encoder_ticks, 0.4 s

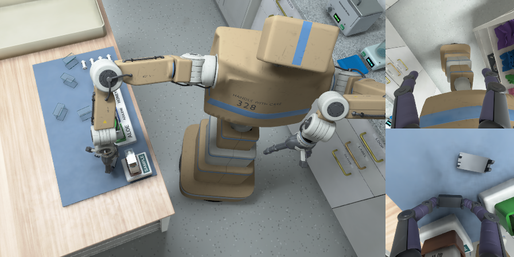R joints -45 113 0 96 -41 11 -64, 273 -572 28, 0 0 -100, -99 10 0, 49, tips 0 -32 146, 0 33 146. L joints 139 10 -96 114 -70 43 -70, 270 84 311, 0 0 -100, 0 -100 0, 126, tips 0 75 146, 0 -74 147. Torso joints 541. Base. Camera 627 -326 1269, -40 6 -91, -6 99 10
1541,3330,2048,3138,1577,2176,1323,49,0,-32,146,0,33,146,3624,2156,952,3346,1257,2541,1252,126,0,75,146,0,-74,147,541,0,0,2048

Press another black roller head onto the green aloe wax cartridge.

1616,3333,2009,3156,1547,2188,1300,30,0,-8,139,0,-3,134,3624,2157,952,3347,1257,2541,1253,126,0,75,146,0,-74,147,541,0,0,2048
